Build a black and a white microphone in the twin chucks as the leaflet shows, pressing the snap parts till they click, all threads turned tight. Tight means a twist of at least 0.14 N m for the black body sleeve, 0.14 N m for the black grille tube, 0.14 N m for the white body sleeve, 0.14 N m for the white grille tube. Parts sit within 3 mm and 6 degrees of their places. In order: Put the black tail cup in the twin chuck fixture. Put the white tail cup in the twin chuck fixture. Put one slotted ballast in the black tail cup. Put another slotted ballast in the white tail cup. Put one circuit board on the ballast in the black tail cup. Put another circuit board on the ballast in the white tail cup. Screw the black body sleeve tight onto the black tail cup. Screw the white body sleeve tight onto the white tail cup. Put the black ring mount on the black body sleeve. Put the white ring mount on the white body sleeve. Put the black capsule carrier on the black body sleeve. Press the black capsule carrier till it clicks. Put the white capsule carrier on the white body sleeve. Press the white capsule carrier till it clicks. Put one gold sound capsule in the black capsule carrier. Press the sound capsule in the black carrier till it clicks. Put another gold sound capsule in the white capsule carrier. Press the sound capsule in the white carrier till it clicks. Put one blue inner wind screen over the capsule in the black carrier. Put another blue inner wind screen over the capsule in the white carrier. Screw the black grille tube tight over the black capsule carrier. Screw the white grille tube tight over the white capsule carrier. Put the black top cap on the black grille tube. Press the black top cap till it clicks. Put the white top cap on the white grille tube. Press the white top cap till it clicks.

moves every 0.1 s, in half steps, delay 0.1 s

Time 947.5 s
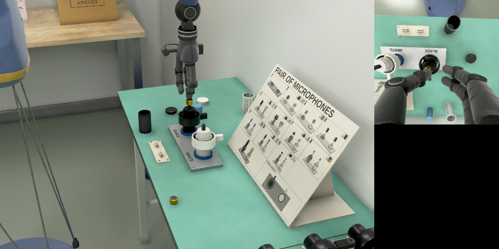C529 R500654592500600500475500597023t500477676i515523678m485522678e512531492

R498514500
R498516500
Rt500497502
R498514502
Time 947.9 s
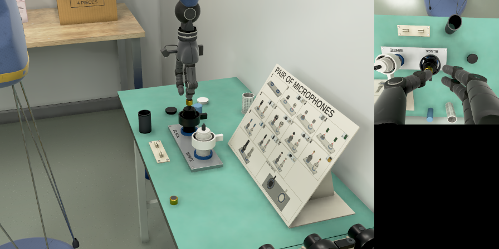C529 R500655592500600499475501597021t500479675i515523678m485522678e512532493

R498512502t500495503
R496508501
R498504502t500494504
R497496504
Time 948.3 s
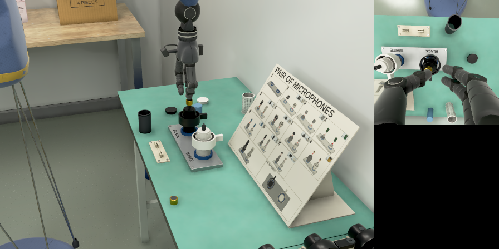C529 R500655592500600499475501597023t500477676i515523678m485522678e512532493

R495490503
R496492501
hold
Rt500502499
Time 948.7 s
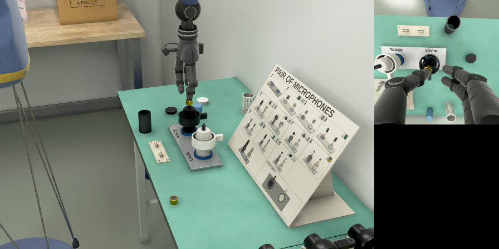C529 R500654593500600500475500597027t500473679i515523678m485522678e512531492

Rt500503498
R496496499t500500498i500503500m500503500
R496486491t500498499i500504500m500504500e496488491
R494478479e491464480
R487480457t500498500e486458465
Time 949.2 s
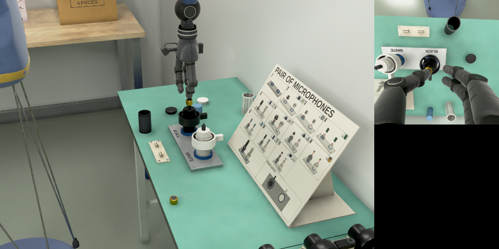C529 R500652591500600500475500597029t500473677i515525678m485525678e511527490

R483490434e482474442
R481500415
R480508399
R480516395
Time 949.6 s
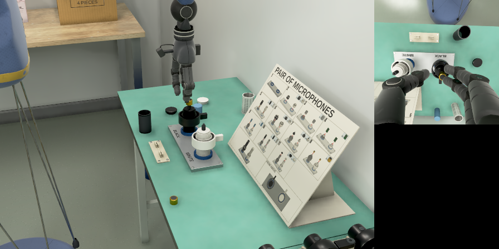C529 R496651575500600501475499597032t500472677i515526678m485526678e506525472

R482520395e458518393
R482524395e453518398
R482524397e448528395
R486528398e441544390
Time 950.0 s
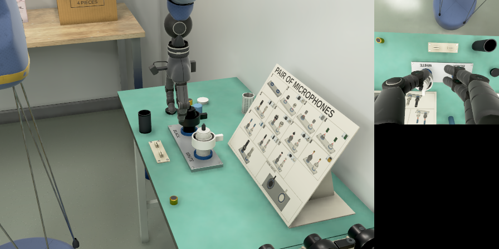C529 R493656552500600501475499597032t500472677i515526678m485526678e496529449

R487530400
R491532401
R492534399
R494538399
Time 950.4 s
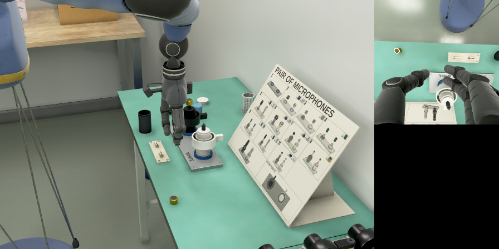C529 R491664529500600501475499597032t500472677i515526678m485526678e480538427

R497540402e421524417
R499540406e426520428
R499538413
R501534427
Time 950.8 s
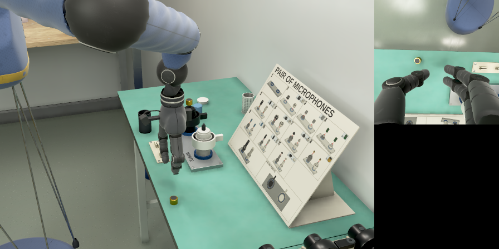C529 R490673508499600501475499597032t500472677i515526678m485526678e464543411

R503530440498500498500
R501524462
R500520478
R500510490
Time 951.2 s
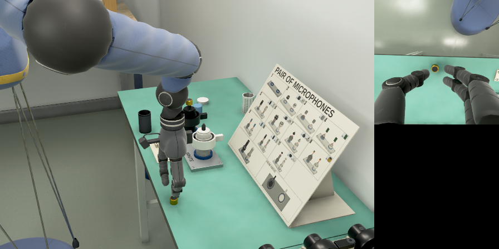C529 R491680496500600500474500597032t500472677i515526678m485526678e457545405

hold
hold
hold
hold
R498508502t500504500i500496500m500496500
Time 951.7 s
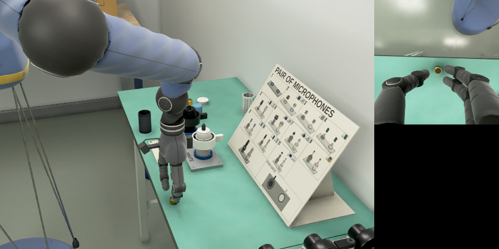C529 R491681495500600500475500597032t500472677i515526678m485526678e456546405

R498520502t500506500i500495500m500494500e500516502
R498524502i500495500e502516502
R498522502t500506500i500495500m500494500e500512498
R498514502t500506500i500495500m500494500e498512500
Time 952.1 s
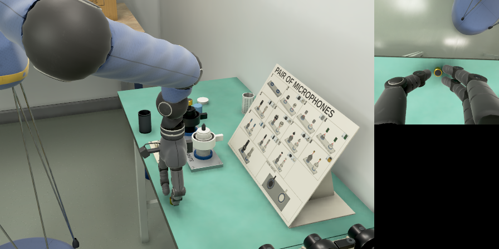C529 R491685495500600500475500597022t500477677i515522678m485521678e458548406

R498506502t500506500i500495500m500494500e498504498
R498500502t500506500i500495500m500494500e498498498
Rt500501500i500495500m500499500e495502495
Rt500503499i500498499m500498499
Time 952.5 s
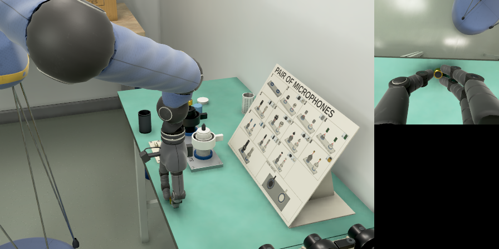C529 R491687495500600500474500597012t500482677i515517679m485516679e458549406

Rt500506497i500497498m500496498
Rt500507497i500497498m500495498
Rt500508497i500495498m500494498
R498494502t500507498
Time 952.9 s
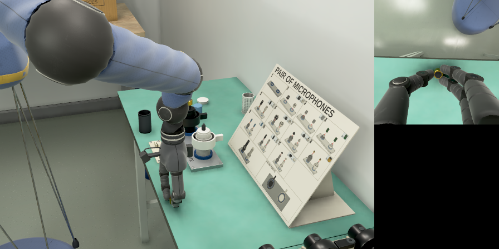C529 R491687495500600500474500597011t500483677i515517678m485516678e458549406

R498484502
R499472506
R504458521
R513450541
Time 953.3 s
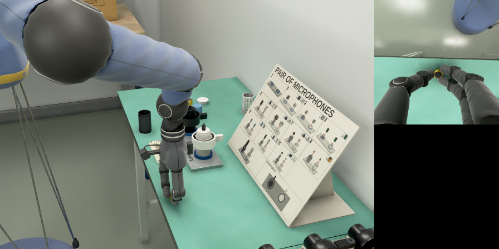C529 R491684496500600500475500597010t500484677i515517678m485516678e458548406

R521444563
R529442578e562480550
R532440591e574474564
R533438597e576474575
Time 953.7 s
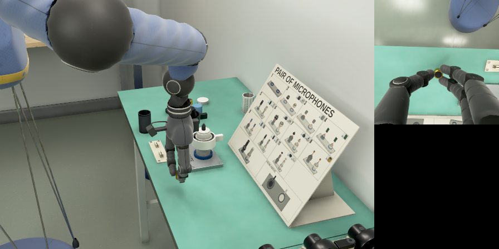C529 R497672510501600500474500597010t500484677i515517678m485516678e471544417

R535440600e572476576
R535442602e569472579
R533448597
R532454591
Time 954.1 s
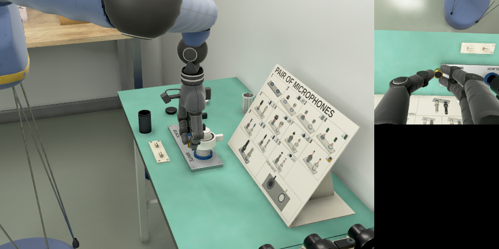C529 R506659532501600500475500597010t500484677i515517678m485516678e487537435

R526466580
R521478565e536474559
R514494545e525472543
R507504528e515484529
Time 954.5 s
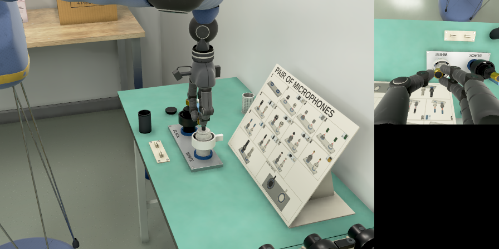C529 R512653548500600500475500597010t500484677i515517678m485516678e496532449

R502506513e506498513
hold
hold
hold
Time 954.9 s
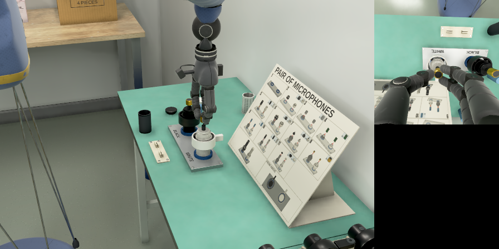C529 R513655550500600500475500597010t500484677i515517678m485516678e497531451

R496500501502500498500
R496504499503500496500t500505498i500496499m500495498
R496506499t500504498i500497499m500496498
R496506499m500496499
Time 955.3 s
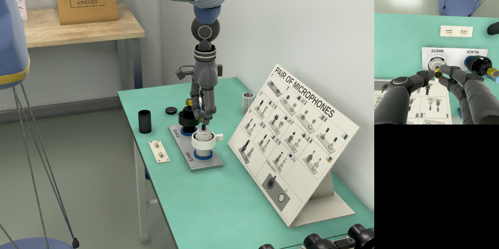C529 R513656550502600501475499597010t500484677i515517678m485516678e496532450

R498504500t500503499m500497499
R498502502i500498499
R498502502
R498504502
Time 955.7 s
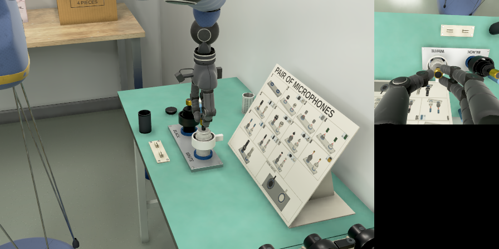C529 R513657550502600501475499597011t500483677i515517678m485516678e496533450

hold
Ri500498500
hold
hold
Rt500502500i500499500m500499500
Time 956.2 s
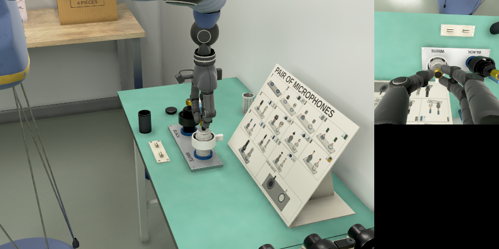C529 R513658550502600501475499597012t500483677i515517678m485516679e496533450

Rt500500499i500500499m500499500
Rt500498500i500502500m500502500
Rt500497500i500503500m500503500
Rt500496500i500504500m500504500
Rt500494500i500506500m500506500
Rt500496500i500503500m500504500
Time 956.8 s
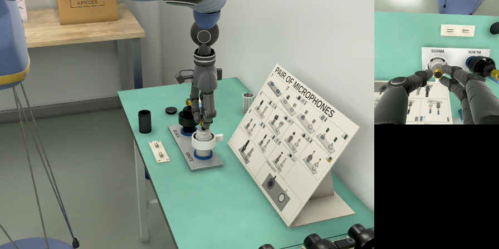C529 R513658550502600501475499597020t500478677i515522678m485520679e496533450

Ri500501500
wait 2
R498492502
R498482502497500504500
R497474504
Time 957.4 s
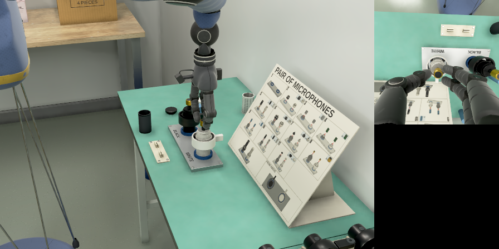C529 R513657550501600501475500597024t500476677i515523678m485523679e496532450

R497474506
R494480513
R489490526
R488498530
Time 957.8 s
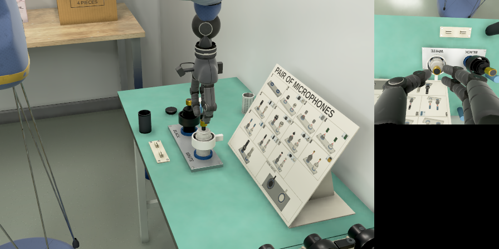C529 R512653552500600500475500597024t500476677i515523678m485523679e498531453

R491502527e512500523
R495500517e506498511
hold
R496498501
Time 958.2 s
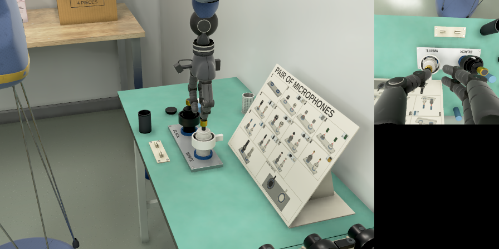C529 R511653557500600500475500597024t500476677i515523678m485523679e500530457

hold
hold
R496500501
R494504501
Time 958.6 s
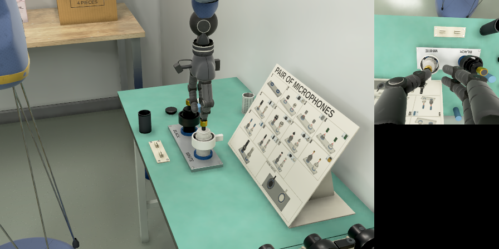C529 R511653557500600500475500597024t500476677i515523678m485523679e500530457

R496506499
R496506499
R496510499t500499500
R496512499
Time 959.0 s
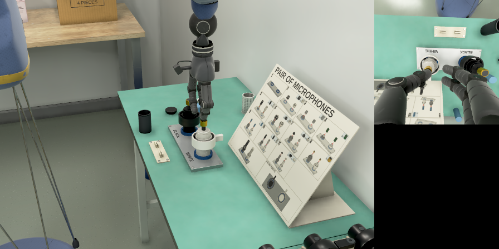C529 R511654556500600500475500597023t500477676i515523678m485523679e500531457

R496514499
R496516499
hold
R496512501t500497502
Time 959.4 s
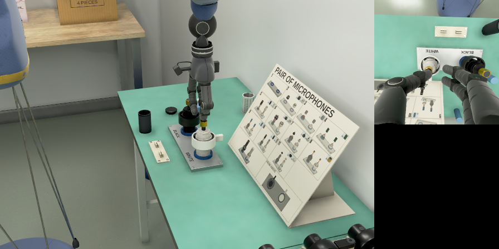C529 R511655556501600499475501597022t500478675i515523678m485523679e500531457

R496508501t500496502
R496502501t500496503
R495496503t500496503
R495490503t500496503
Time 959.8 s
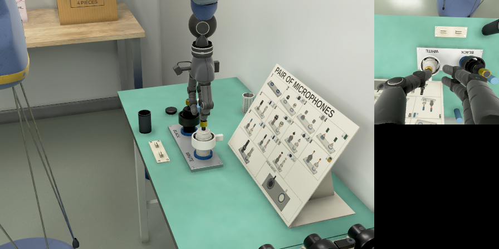C529 R511655556501600499474501597023t500477676i515523678m485523679e500531457

R498490502
Rt500499500
Rt500502498
hold
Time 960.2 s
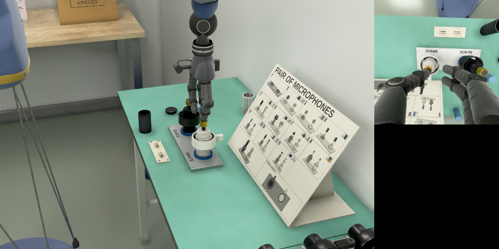C529 R511654557500600500475500597027t500473678i515523678m485523679e500531456

R495494503t500499499i500503500m500503499
R496482509t500491500i500510500m500510500
R494470519m500510500
R492470543m500507500e514482533
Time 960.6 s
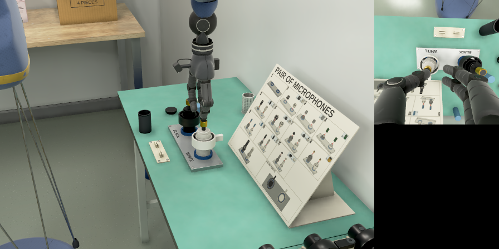C529 R510651558500600500475500597035t500470677i515528678m485528678e500529457

R492476568e526484561
R494490590e534494583
R493506604e537508600
R497522609e535514602
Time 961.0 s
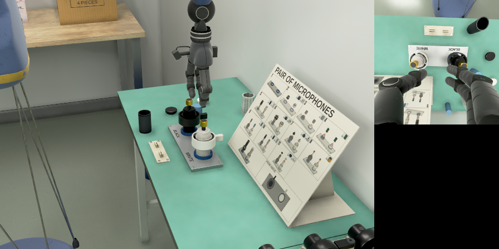C529 R510648574500600500475500597044t500466677i515533678m485532678e507527476

R497532607e530522605
R497540605e526532604
R498546603e521536597
R497552595e516538594
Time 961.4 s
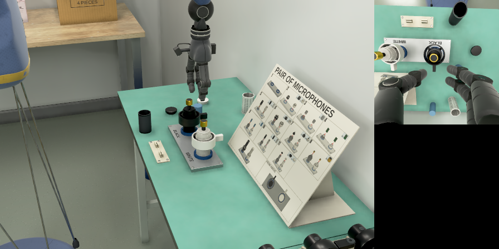C529 R510656597500600499475501597044t500466677i515533678m485532678e514532500

R495552582
R496546568
R495544552
R496532532
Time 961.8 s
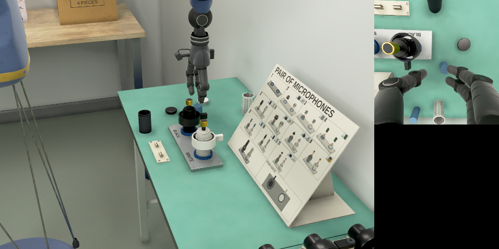C529 R510668614500600499475501597044t500466677i515533678m485532678e515540517

R495524515
R497512506
hold
hold
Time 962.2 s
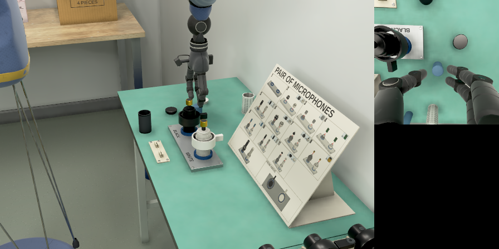C529 R509672617500600500475500597044t500466677i515533678m485532678e515543519

hold
R498514502t500506500i500495500m500495500
R498532502
R498538502t500506500i500495500m500495500
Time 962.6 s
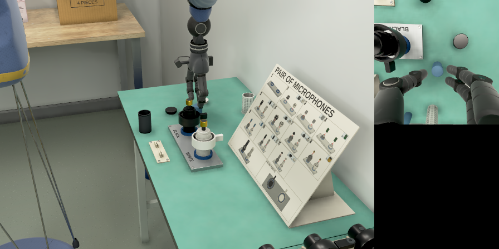C529 R509676618500600500474500597037t500470677i515530678m485529678e515545519

R498534502t500506500i500495500m500495500e499522504
R496524501t500506500i500495500m500495500e499516504
R496512501t500506500i500495500m500495500e500510502
Rt500506500i500495500m500495500
